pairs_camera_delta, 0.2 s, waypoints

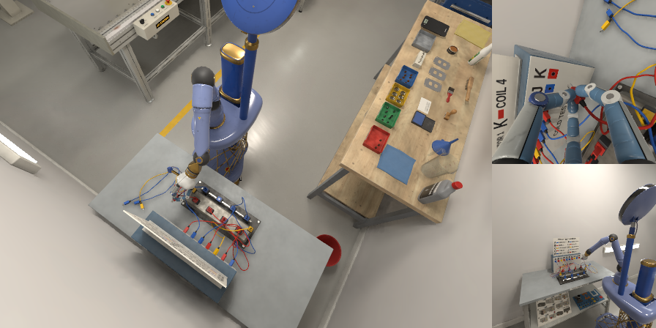R -336 159 1100, -56 74 36, 47 -7 88, 4, tips 0 -5 143, 12 4 145, -12 5 145. Base. Camera 1315, 7 -38 -92

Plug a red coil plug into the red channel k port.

position x=-15 y=+25 z=-4 rotation rx=+1.2 ry=-6.6 rz=-7.7 grip=+13 thumb thumb_x=+0 thumb_y=+12 thumb_z=-7 index index_x=-32 index_y=-11 index_z=-24 middle middle_x=+32 middle_y=-11 middle_z=-25 | base forward=+0 left=+0 turn_left=+0.0
